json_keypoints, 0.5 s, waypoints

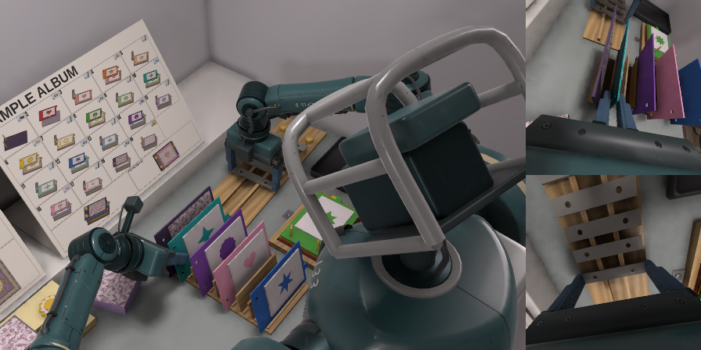R 554 -288 26, 1 1 -100, -98 -18 -1, 105. L 481 3 70, -7 -72 -69, -97 -10 21, 12. Base. Camera -147 456 1037, 48 -53 -70, -74 -67 0
{"right": {"points": [552.8, -288.7, 145.8, 615.1, -276.8, 26.3, 492.2, -298.6, 25.3]}, "left": {"points": [489.8, 89.0, 153.2, 465.3, 1.0, 73.7, 496.6, 4.2, 67.0]}, "base": [0.0, 0.0, 0.000]}

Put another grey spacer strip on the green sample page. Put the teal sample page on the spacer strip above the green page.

{"right": {"points": [552.8, -288.9, 145.8, 610.8, -277.8, 26.3, 496.6, -298.1, 25.3]}, "left": {"points": [489.7, 89.2, 153.4, 471.2, 1.9, 72.6, 490.7, 3.8, 68.4]}}
